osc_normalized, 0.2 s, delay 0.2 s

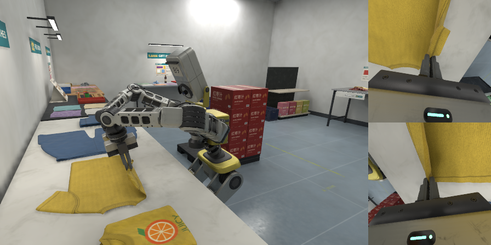R 423 -91 843, -39 1 -92, 92 -2 -39, 4. L 452 219 900, -23 1 -97, -97 2 23, 4. Base. Camera 581 997 1295, -41 -87 -27, -91 42 1

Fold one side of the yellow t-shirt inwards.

[0.025, 0.000, -0.010, 0.005, 0.080, -0.001, 0.92, 0.119, -0.002, -0.059, -0.006, 0.048, 0.000, 0.91, 0.000, 0.000, 0.000]
